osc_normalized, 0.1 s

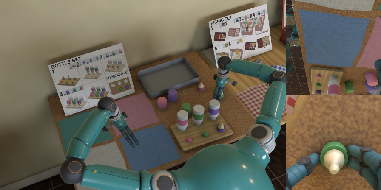R 562 -393 18, -1 -1 -100, -58 81 0, 43, tips 0 -31 146, 12 30 146, -12 30 146. L 434 218 193, -1 -31 -95, 100 -1 0, 126, tips 0 75 145, 12 -74 147, -12 -74 147. Base. Camera -443 486 1405, 63 -26 -73, -43 -90 -6

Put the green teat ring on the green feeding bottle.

[0.000, 0.000, 0.000, 0.000, 0.000, 0.000, 0.46, 0.000, 0.007, 0.000, 0.000, -0.008, 0.000, 0.000, -0.007, 0.000, 0.000, 0.000, 0.000, 0.000, 0.000, 0.000, -1.00, 0.000, 0.000, 0.000, 0.000, 0.000, 0.000, 0.000, 0.000, 0.000, 0.000, 0.000, 0.000]
